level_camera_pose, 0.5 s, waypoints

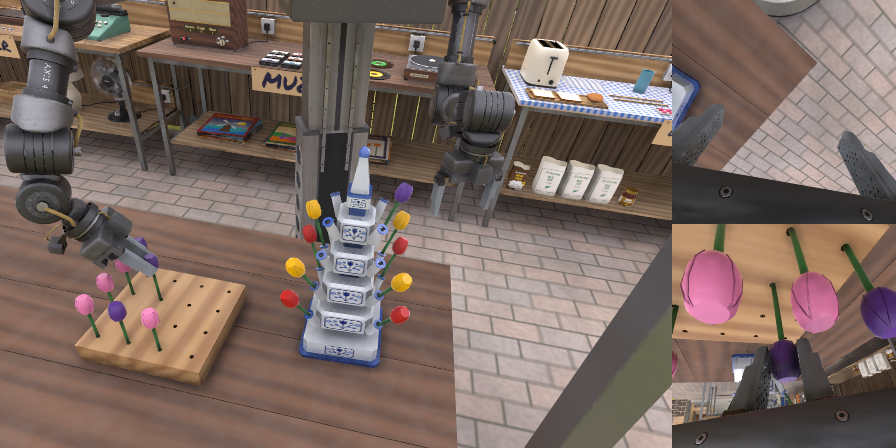R -325 557 598, 60 79 14, -29 5 96, 26. L 295 469 731, 0 100 0, 96 0 28, 110. Camera 691, 4 59 81, 100 -7 0
R419639400560579514471505596026 L574617433500600500596500528110

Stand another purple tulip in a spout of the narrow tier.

R421612400559579516471503596020
